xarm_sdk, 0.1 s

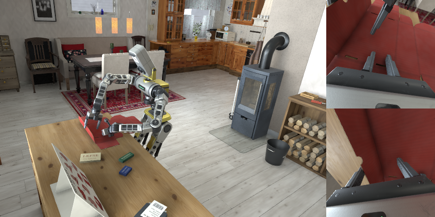R 573 35 886, 32 1 -95, -95 1 -32, 90. L 486 106 848, 6 -81 -58, -100 -7 0, 31. Base. Camera 1054 1671 1795, -53 -75 -40, -83 55 6
right.set_servo_cartesian([573.2, 34.7, 886.0, -161.6, 0.6, -90.5])
right.set_gripper_position(693)
left.set_servo_cartesian([486.3, 105.9, 847.8, -179.5, -54.8, -86.2])
left.set_gripper_position(238)
base.move(0.0, 0.0, 0.0)

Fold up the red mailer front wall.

right.set_servo_cartesian([574.6, 34.8, 887.0, -161.9, 0.2, -90.5])
right.set_gripper_position(770)
left.set_servo_cartesian([484.8, 107.1, 839.1, -180.1, -53.8, -85.6])
